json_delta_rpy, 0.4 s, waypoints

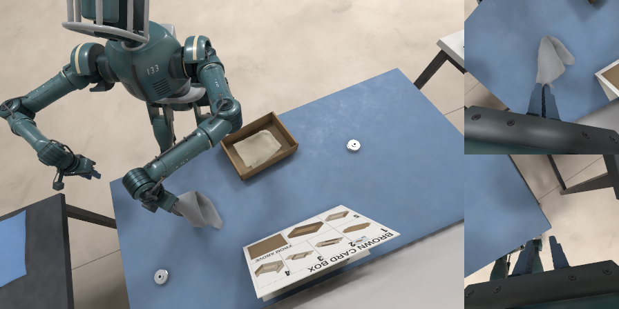R 431 -231 932, 0 0 -100, 9 -100 0, 28. L 556 140 1034, 0 -1 -100, 44 90 -1, 3. Base. Camera 724 438 1776, -41 -12 -90, -5 99 -11

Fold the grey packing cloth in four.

{"right": {"position": {"x": 0.0, "y": -0.1, "z": 0.0}}, "left": {"position": {"x": -5.4, "y": 2.8, "z": 44.0}, "rotation": {"roll": 0.0, "pitch": -0.1, "yaw": 12.5}, "grip": 0.04}, "base": {"forward": 0.0, "left": 0.1, "turn_left": 0.0}}
